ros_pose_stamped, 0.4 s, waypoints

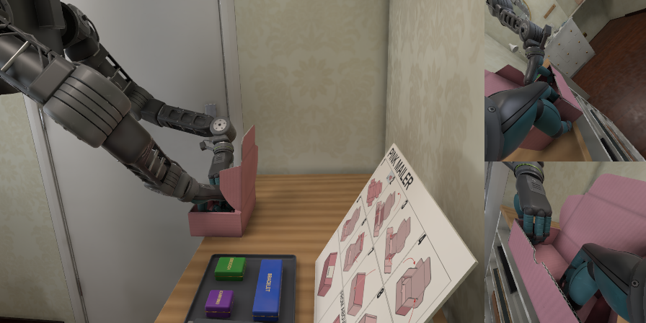R 460 2 834, 20 18 -96, 89 38 26, 0, tips 21 44 80, 17 50 125, 6 44 75, -10 40 66. L 457 144 839, 15 -13 -98, 26 96 -8, 4, tips 14 -38 123, 20 -58 123, 5 -58 123, -13 -58 122. Base. Camera 535 -976 1283, -1 96 -28, 100 -1 -7
right_pose: {position: {x: 0.4596, y: 0.0022, z: 0.8339}, orientation: {x: 0.541, y: 0.830, z: 0.131, w: 0.035}}
right_gripper: {position: 0.0000}
right_thumb: {thumb_x: 0.0212, thumb_y: 0.0442, thumb_z: 0.0804}
right_index: {index_x: 0.0169, index_y: 0.0495, index_z: 0.1250}
right_middle: {middle_x: 0.0057, middle_y: 0.0435, middle_z: 0.0747}
right_ring: {ring_x: -0.0102, ring_y: 0.0399, ring_z: 0.0659}
left_pose: {position: {x: 0.4572, y: 0.1439, z: 0.8386}, orientation: {x: 0.127, y: 0.987, z: -0.053, w: 0.083}}
left_gripper: {position: 0.0045}
left_thumb: {thumb_x: 0.0142, thumb_y: -0.0381, thumb_z: 0.1228}
left_index: {index_x: 0.0203, index_y: -0.0576, index_z: 0.1232}
left_middle: {middle_x: 0.0045, middle_y: -0.0577, middle_z: 0.1235}
left_ring: {ring_x: -0.0126, ring_y: -0.0583, ring_z: 0.1215}
base: {forward: 0.0000, left: 0.0000, turn_left: 0.000}

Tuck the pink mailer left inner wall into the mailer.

right_pose: {position: {x: 0.4580, y: 0.0011, z: 0.8231}, orientation: {x: 0.543, y: 0.830, z: 0.124, w: 0.033}}
right_thumb: {thumb_x: 0.0217, thumb_y: 0.0448, thumb_z: 0.0812}
right_index: {index_x: 0.0148, index_y: 0.0630, index_z: 0.1271}
right_ring: {ring_x: -0.0102, ring_y: 0.0398, ring_z: 0.0664}
left_pose: {position: {x: 0.4553, y: 0.1397, z: 0.8416}, orientation: {x: 0.135, y: 0.983, z: -0.073, w: 0.096}}
left_gripper: {position: 0.0000}
left_thumb: {thumb_x: 0.0199, thumb_y: -0.0700, thumb_z: 0.1059}
left_index: {index_x: 0.0197, index_y: -0.0439, index_z: 0.1170}
left_middle: {middle_x: 0.0044, middle_y: -0.0503, middle_z: 0.1203}
left_ring: {ring_x: -0.0126, ring_y: -0.0580, ring_z: 0.1215}
base: {forward: 0.0001, left: 0.0000, turn_left: 0.000}
